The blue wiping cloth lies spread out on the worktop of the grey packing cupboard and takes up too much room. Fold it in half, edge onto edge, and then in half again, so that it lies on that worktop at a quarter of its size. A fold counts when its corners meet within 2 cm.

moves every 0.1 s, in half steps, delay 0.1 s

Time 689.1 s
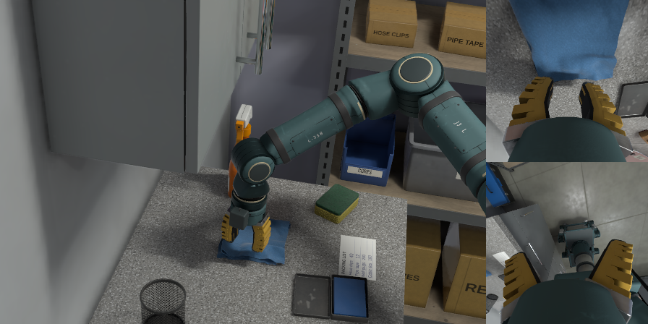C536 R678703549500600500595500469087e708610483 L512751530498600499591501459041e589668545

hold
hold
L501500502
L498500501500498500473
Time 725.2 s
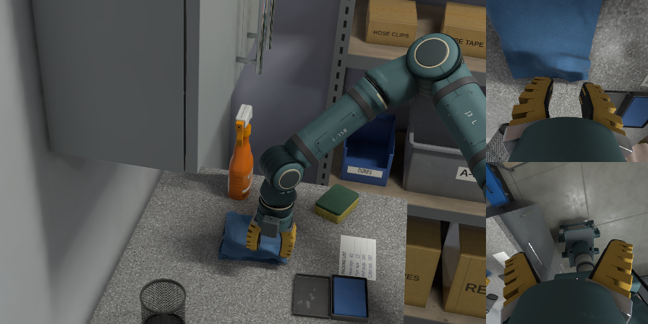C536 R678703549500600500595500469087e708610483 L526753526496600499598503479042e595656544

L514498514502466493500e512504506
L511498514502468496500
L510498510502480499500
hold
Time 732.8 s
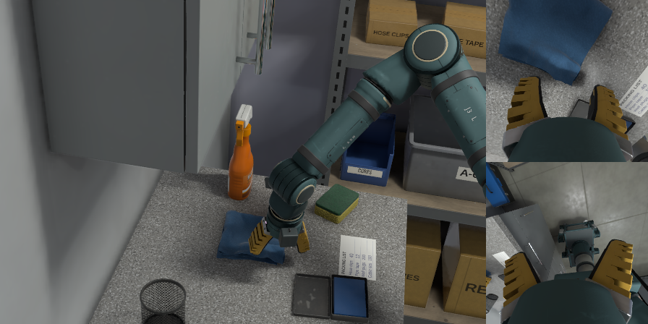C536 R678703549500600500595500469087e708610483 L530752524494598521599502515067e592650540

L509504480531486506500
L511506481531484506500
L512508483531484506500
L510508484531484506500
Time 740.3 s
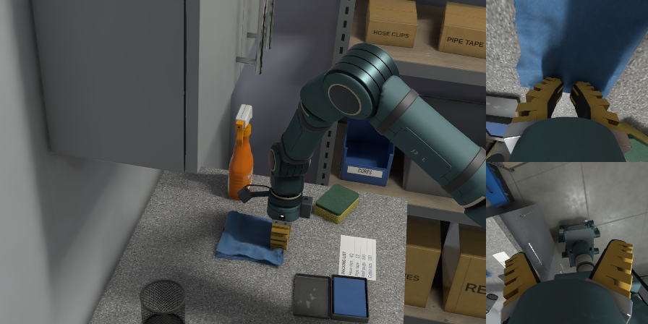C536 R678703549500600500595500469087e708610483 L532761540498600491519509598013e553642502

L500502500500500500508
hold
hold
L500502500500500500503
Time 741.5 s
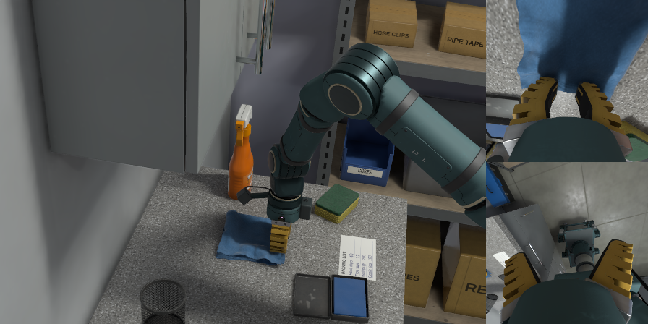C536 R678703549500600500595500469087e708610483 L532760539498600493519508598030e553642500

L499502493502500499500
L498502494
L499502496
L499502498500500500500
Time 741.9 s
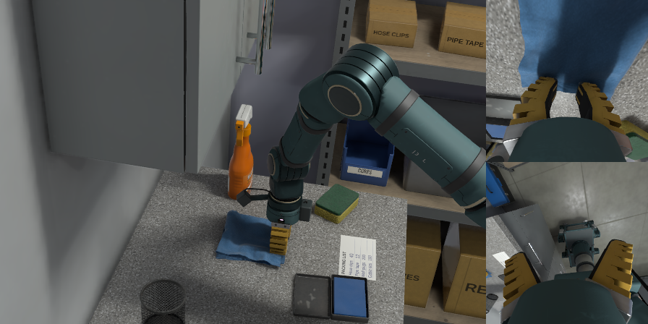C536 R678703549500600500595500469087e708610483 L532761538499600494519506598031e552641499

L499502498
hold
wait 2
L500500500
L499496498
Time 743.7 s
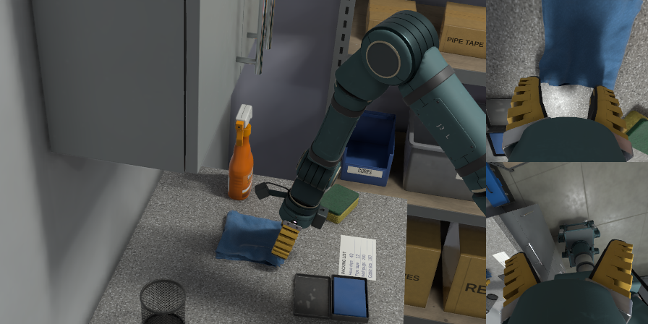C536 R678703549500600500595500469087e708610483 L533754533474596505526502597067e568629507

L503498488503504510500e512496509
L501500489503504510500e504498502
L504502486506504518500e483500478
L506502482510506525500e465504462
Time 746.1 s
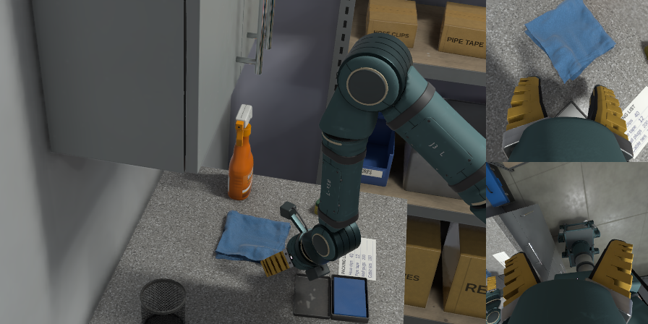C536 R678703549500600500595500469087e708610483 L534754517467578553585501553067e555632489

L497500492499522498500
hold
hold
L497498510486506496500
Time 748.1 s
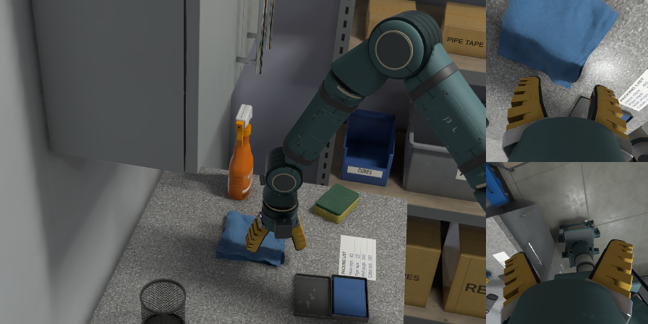C536 R678703549500600500595500469087e708610483 L528751526500600503599500512067e571631513

Le500502503
hold
hold
L497502487493508501463
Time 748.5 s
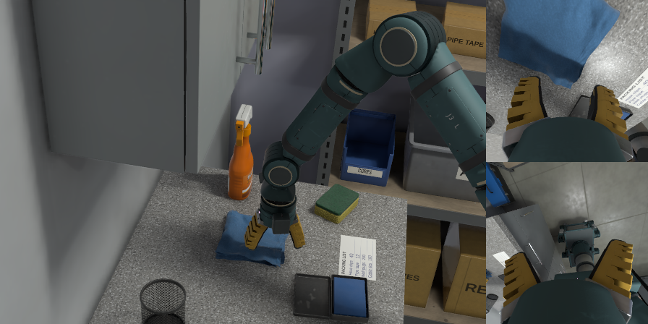C536 R678703549500600500595500469087e708610483 L528751527500600500599500510067e573632516

L493502472490516503500e508508514
L493508475494516502500e504510515
L494516487497512500500e497514512
L495522494498508501500e493518511
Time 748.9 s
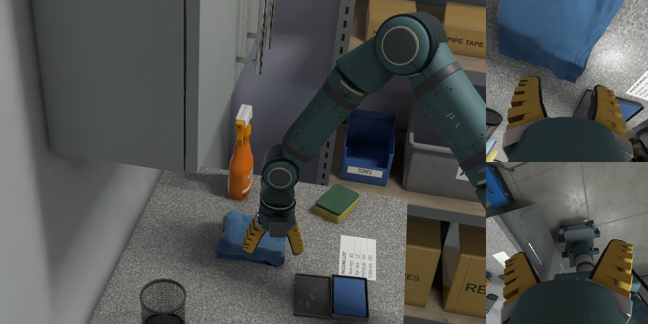C536 R678703549500600500595500469087e708610483 L527752523499600496600501502067e574633518

L498526497500506500500e492520509
L499524498
L500524500
L501522502
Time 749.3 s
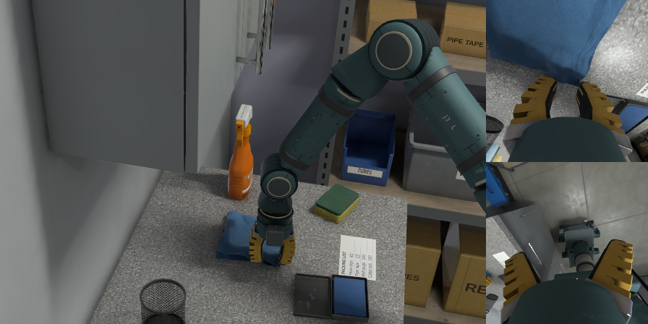C536 R678703549500600500595500469087e708610483 L526757522499600495600501497032e572637520

L500518503
L500512503
L501510502500500500497
L501506502
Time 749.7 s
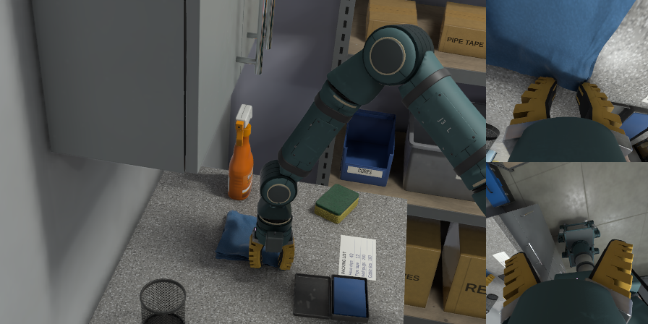C536 R678703549500600500595500469087e708610483 L526761522499600495600501498032e571640521

L500504500
L500504500
hold
L500504500500500500490
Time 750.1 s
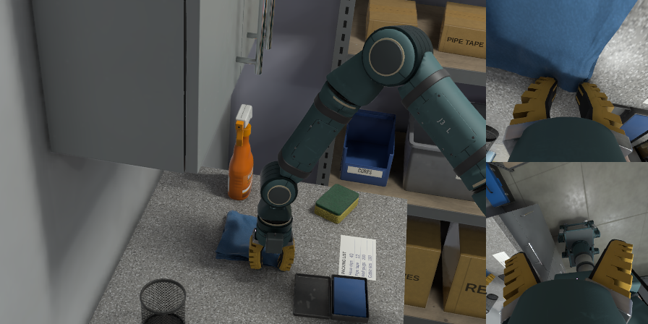C536 R678703549500600500595500469087e708610483 L526761522499600496600501498031e570640521

hold
hold
hold
hold
L503504500500506500500
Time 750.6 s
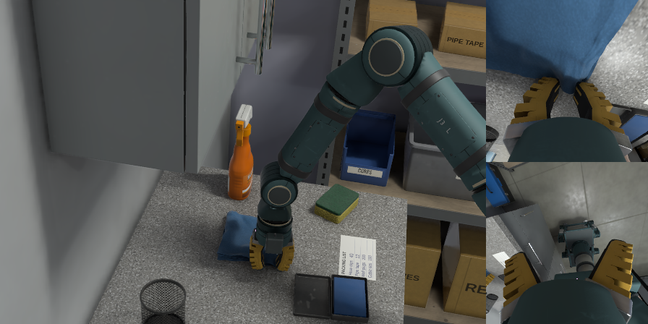C536 R678703549500600500595500469087e708610483 L526761522498600496600502498024e570640521

L504504502500514500500
L504502502499514498500
L502502503497510500500
hold
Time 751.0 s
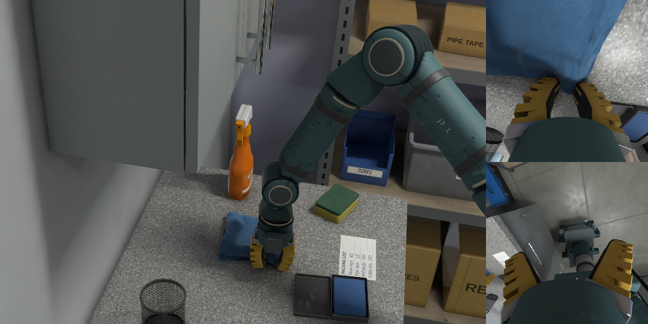C536 R678703549500600500595500469087e708610483 L527761523498600496600501490024e570640520

L501504502500502500500
hold
hold
L502500499
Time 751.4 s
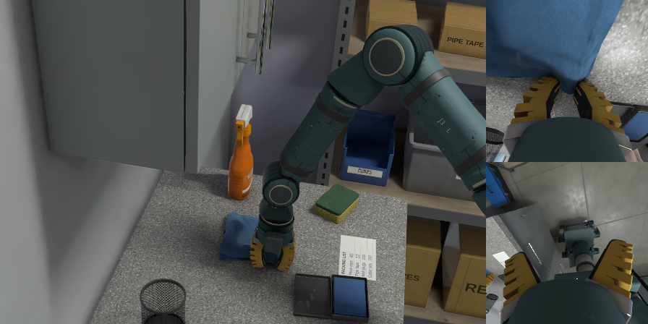C536 R678703549500600500595500469087e708610483 L527761523497600496599502489024e571640521

L502496499
L500494500
L500488500
L500480500
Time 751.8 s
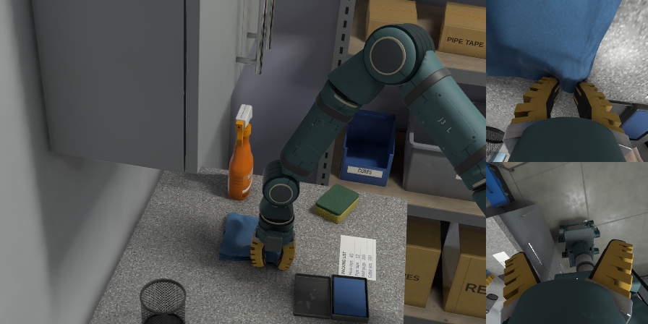C536 R678703549500600500595500469087e708610483 L527760523498600496599502489024e571639520

L502476499503498500540
L502480496513490500540
L504486492524484501540
L505488491531480504532
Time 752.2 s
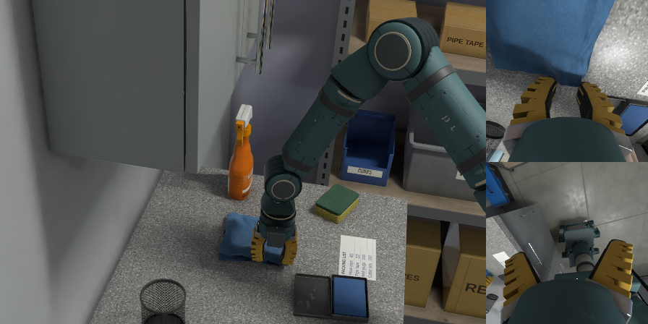C536 R678703549500600500595500469087e708610483 L527756522498600501600503493044e571635518

L508490491534478504500
L508492491531480504500e459476413
L507494489528482503500e465484423
L508496491525484503500
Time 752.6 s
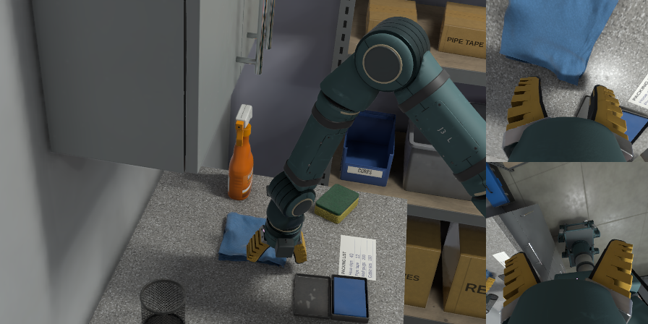C536 R678703549500600500595500469087e708610483 L529754521493597523599505509067e563629500

L509496493524484501500
L509498493524484501500
L509500493525484503500
L511502491529482505500
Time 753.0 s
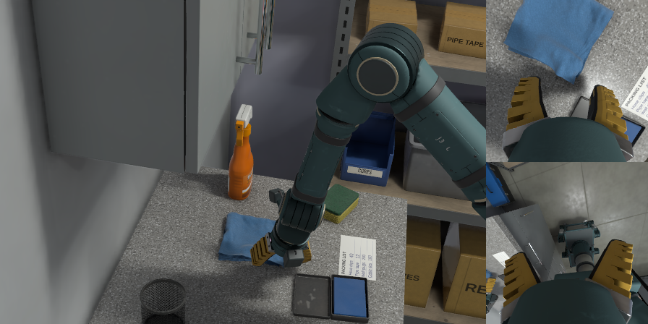C536 R678703549500600500595500469087e708610483 L531754519488592538598504521067e559628491

L513502490532480505500
L511502489532478505500
L508502491525482503500
hold
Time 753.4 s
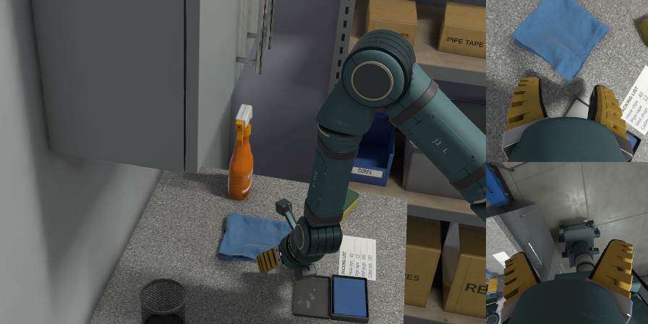C536 R678703549500600500595500469087e708610483 L533754517478581555593501536067e557631491

hold
hold
L504500505503486500500
L505500509503470500500
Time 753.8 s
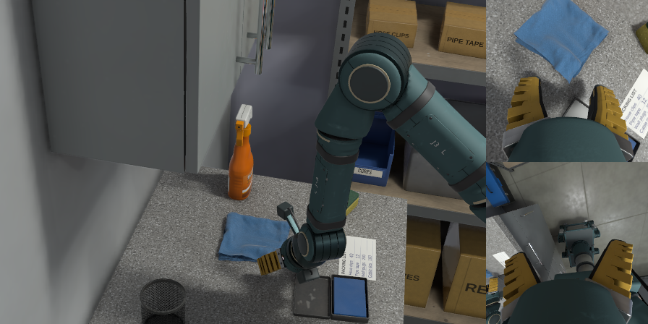C536 R678703549500600500595500469087e708610483 L533754516477579557592500538067e555632491

L507502509501462502500
L506500511500462503500
L506500511501464502500
L506500511502464503500
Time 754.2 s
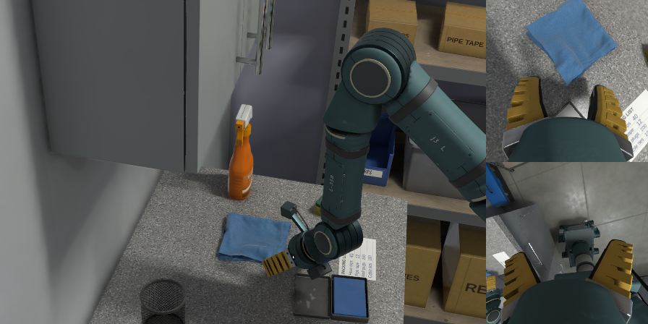C536 R678703549500600500595500469087e708610483 L535754519462578549579500561067e557632495

L506502511501462502500
L506500511501462502500
L506500511501462502500
L506500511501462502500
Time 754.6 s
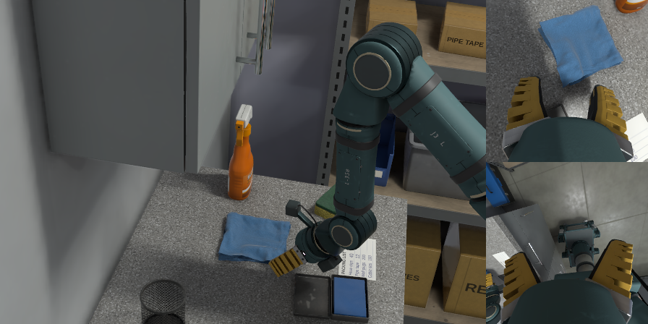C536 R678703549500600500595500469087e708610483 L536754521449577539561500579067e561632501

L504500512501462502500
L506500511501466502500
L505500506501478502500
hold
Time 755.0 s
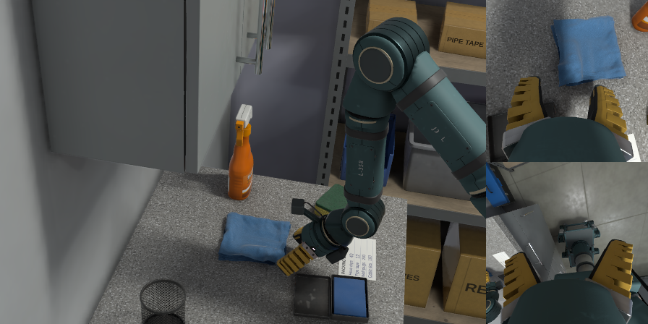C536 R678703549500600500595500469087e708610483 L537754523440576526539500592067e564633507

hold
L516480508500500497518
L536458517501502494500
L557440527503502490500
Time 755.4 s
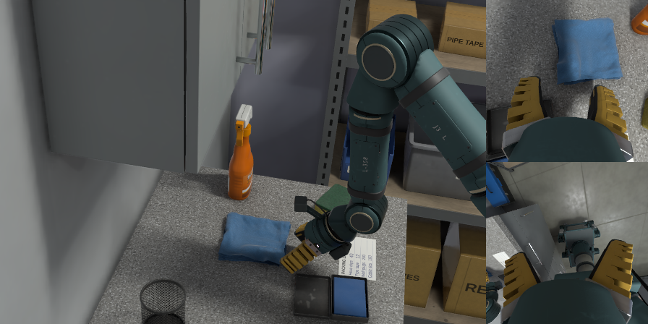C536 R678703549500600500595500469087e708610483 L539752524441577525538499593067e566631508

L566436532503502488500
L573438541502502486500
L577444546502504486500
L580450549502504486500
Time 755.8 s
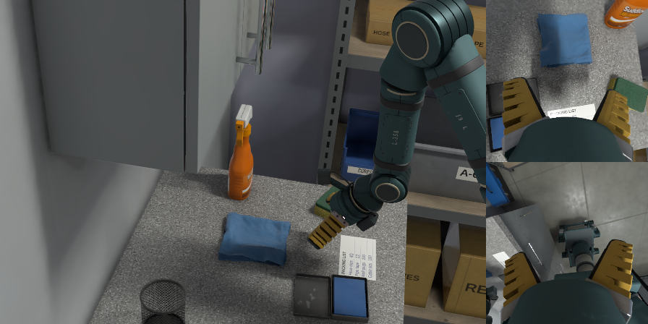C536 R678703549500600500595500469087e708610483 L553739531448581527539494592085e577618501

L578454550502502486500
L579456552503502488500
L575458550503502488500
L562466540501502489500
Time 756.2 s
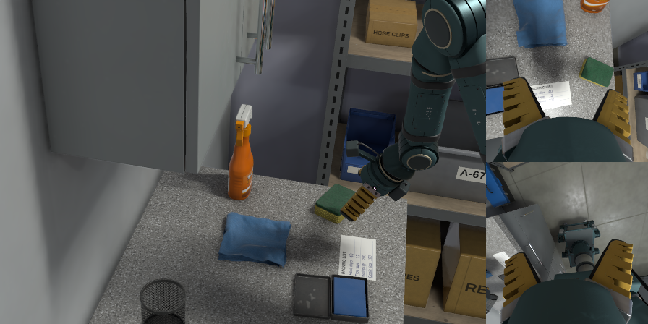C536 R678703549500600500595500469087e708610483 L570729542456585530540489591085e585611496

L548474531501502492500
L526486517
L508496507500500497500
hold
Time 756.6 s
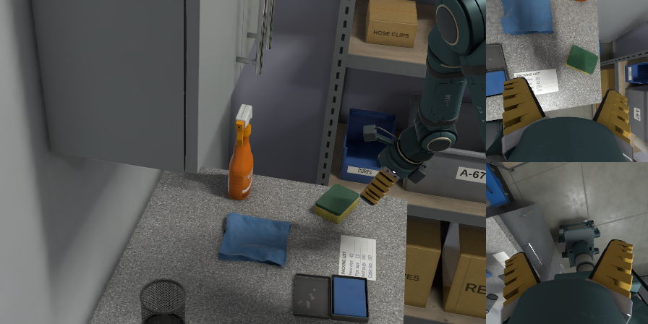C536 R678703549500600500595500469087e708610483 L578725547460587531540486591085e589608493

hold
L499500498
hold
hold
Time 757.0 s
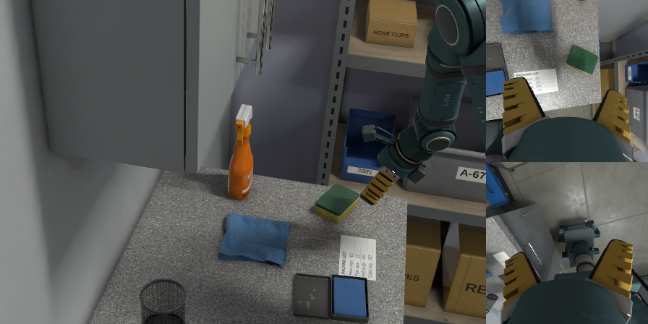C536 R678703549500600500595500469087e708610483 L578725547461587531540486591085e589608493

hold
hold
hold
hold
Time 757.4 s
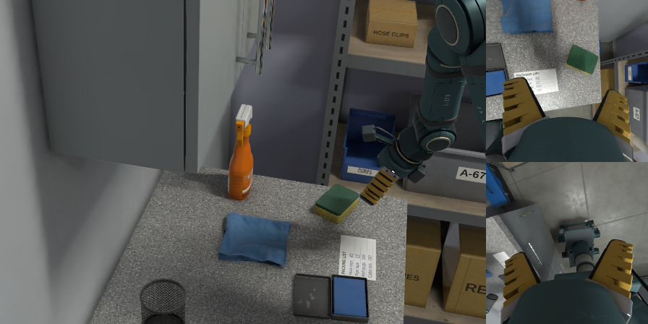C536 R678703549500600500595500469087e708610483 L578725547461587531540486591085e589608493

done
